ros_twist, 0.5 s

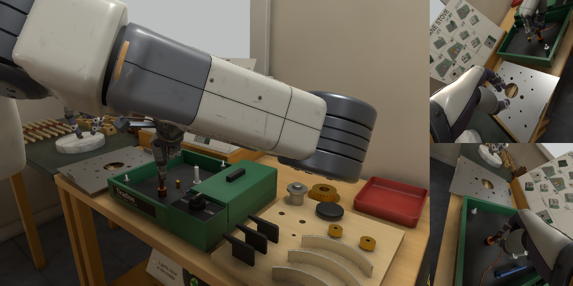R 446 -95 860, 4 6 -100, 72 69 7, 0, tips 15 38 124, 16 57 125, 6 45 63, -10 43 56, -22 42 51. L 484 185 932, 0 0 -100, -63 78 -1, 24, tips 15 -27 124, 24 -66 125, 7 -67 125, -10 -40 66, -21 -39 59. Base. Camera -119 -509 1186, 85 40 -34, 41 -91 -3

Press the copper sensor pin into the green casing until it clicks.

right_twist: {linear: {x: 0.000, y: -0.001, z: -0.005}, angular: {x: 0.00, y: 0.00, z: 0.00}}
right_gripper: {position: 0.000}
right_thumb: {thumb_x: -0.002, thumb_y: 0.001, thumb_z: -0.002}
right_index: {index_x: 0.000, index_y: 0.000, index_z: 0.000}
right_middle: {middle_x: 0.000, middle_y: 0.000, middle_z: 0.000}
right_ring: {ring_x: 0.000, ring_y: 0.000, ring_z: 0.000}
right_little: {little_x: 0.000, little_y: 0.000, little_z: 0.000}
left_twist: {linear: {x: 0.000, y: 0.000, z: 0.000}, angular: {x: 0.00, y: 0.00, z: 0.00}}
left_gripper: {position: 0.024}
left_thumb: {thumb_x: 0.000, thumb_y: 0.000, thumb_z: 0.000}
left_index: {index_x: 0.000, index_y: 0.000, index_z: 0.000}
left_middle: {middle_x: 0.000, middle_y: 0.000, middle_z: 0.000}
left_ring: {ring_x: 0.000, ring_y: 0.000, ring_z: 0.000}
left_little: {little_x: 0.000, little_y: 0.000, little_z: 0.000}
cmd_vel: {linear: {x: 0.000, y: 0.000}, angular: {z: 0.000}}
